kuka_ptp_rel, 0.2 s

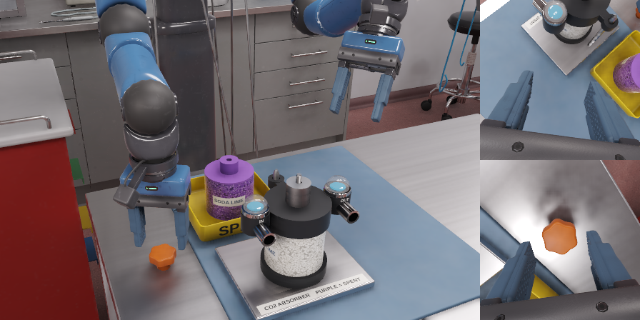R joints 8 25 68 0 -92 -157, 578 -290 58, 0 0 -100, -52 -86 0, 58. L joints -9 19 100 23 -94 142, 597 50 223, 32 -45 -83, -81 -59 0, 59. Torso joints 815. Base. Camera 1210 -449 555, -79 37 -49, 42 91 0

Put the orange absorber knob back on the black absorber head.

R: PTP_REL {A1 -0.02, A2 0.19, A3 -2.06, A4 -0.01, A5 1.87, A6 0.03}
